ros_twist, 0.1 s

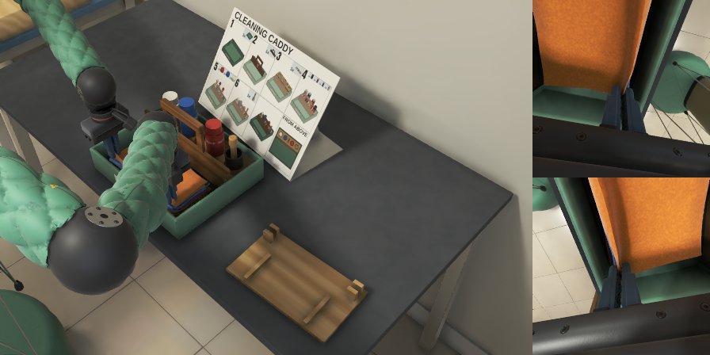R 508 -475 881, 0 0 -100, 100 -5 0, 4. L 516 -251 880, 0 0 -100, -100 5 0, 4. Base. Camera -30 -1273 1929, 51 46 -72, 67 -74 0

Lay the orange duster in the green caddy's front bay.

right_twist: {linear: {x: 0.000, y: 0.000, z: 0.000}, angular: {x: 0.00, y: 0.00, z: 0.00}}
right_gripper: {position: 0.020}
left_twist: {linear: {x: 0.000, y: 0.000, z: 0.000}, angular: {x: 0.00, y: 0.00, z: 0.00}}
left_gripper: {position: 0.017}
cmd_vel: {linear: {x: 0.000, y: 0.000}, angular: {z: 0.00}}
